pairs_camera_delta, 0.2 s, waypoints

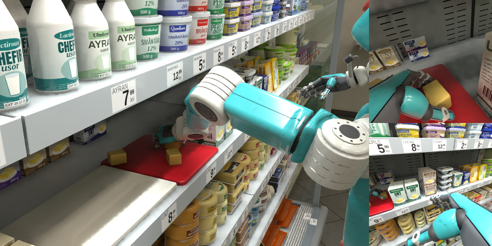R 326 -72 996, -78 63 -5, -31 -31 90, 63, tips 10 -8 81, 14 69 82, 3 70 83, -8 70 80, -19 69 68. L -36 47 1027, 9 49 87, 96 20 -21, 53, tips 12 4 82, 14 -60 83, 3 -58 82, -8 -59 80, -19 -61 71. Camera 421, 0 -94 -34

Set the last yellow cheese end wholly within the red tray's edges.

R: position x=+0 y=+0 z=+0 rotation rx=+0.1 ry=+0.0 rz=+0.0 | L: position x=+0 y=+0 z=+0 grip=+2 thumb thumb_x=-2 thumb_y=-3 thumb_z=+0 index index_x=+0 index_y=-5 index_z=+0 middle middle_x=+0 middle_y=-4 middle_z=+0 ring ring_x=+0 ring_y=-4 ring_z=+0 little little_x=+0 little_y=-3 little_z=-2
